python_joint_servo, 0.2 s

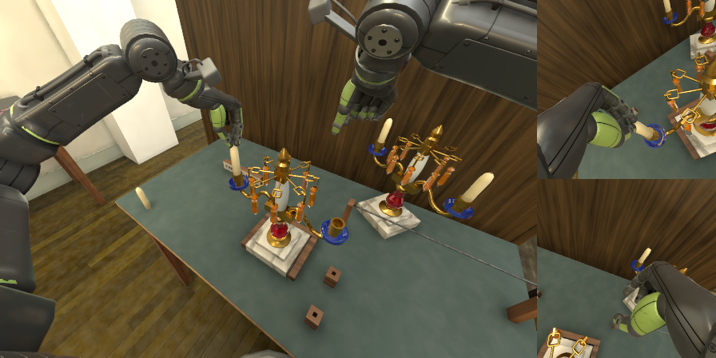R joints 115 24 -84 95 76 -98 103, 517 -52 370, 13 23 -97, 87 -50 0, 19, tips 15 23 124, 15 71 126, 6 43 74, -10 40 66, -22 39 59. L joints 96 54 -68 106 87 -80 32, 489 188 315, -3 -9 -100, -92 40 0, 0, tips 16 -41 124, 24 -54 126, 6 -47 124, -10 -41 61, -22 -40 55. Torso joints 343. Base. Head 12 42. Camera 102 18 569, 73 15 -67, 21 -98 0
right.servo_j([2.015, 0.412, -1.468, 1.666, 1.319, -1.713, 1.805])
right.gripper.move(0.019)
right.move_thumb(0.015, 0.023, 0.124)
right.move_index(0.015, 0.071, 0.126)
right.move_middle(0.006, 0.043, 0.074)
right.move_ring(-0.010, 0.040, 0.066)
right.move_little(-0.022, 0.039, 0.059)
left.servo_j([1.683, 0.943, -1.187, 1.848, 1.515, -1.401, 0.551])
left.gripper.move(0.000)
left.move_thumb(0.016, -0.041, 0.124)
left.move_index(0.024, -0.054, 0.126)
left.move_middle(0.006, -0.047, 0.124)
left.move_ring(-0.010, -0.041, 0.061)
left.move_little(-0.022, -0.040, 0.055)
torso.move(0.343)
base.move(0.000, 0.000, 0.000)
head.move(0.207, 0.731)

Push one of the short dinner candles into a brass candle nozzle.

right.servo_j([2.015, 0.409, -1.468, 1.661, 1.319, -1.712, 1.803])
right.move_middle(0.006, 0.044, 0.074)
right.move_ring(-0.010, 0.040, 0.065)
left.servo_j([1.652, 0.954, -1.201, 1.861, 1.505, -1.383, 0.551])
left.move_thumb(0.016, -0.047, 0.122)
left.move_index(0.023, -0.049, 0.124)
left.move_middle(0.006, -0.046, 0.123)
left.move_little(-0.022, -0.040, 0.056)
